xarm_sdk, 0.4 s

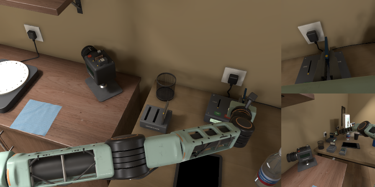R 942 -18 113, 71 63 -31, 67 -74 0, 6. Camera 294 -475 912, 29 61 -74, 90 -44 -1
arm.set_servo_cartesian([942.2, -18.4, 113.3, -179.7, -71.7, 41.6])
arm.set_gripper_position(61)

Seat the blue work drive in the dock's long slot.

arm.set_servo_cartesian([941.8, -18.8, 101.1, -179.6, -71.7, 41.5])
arm.set_gripper_position(0)
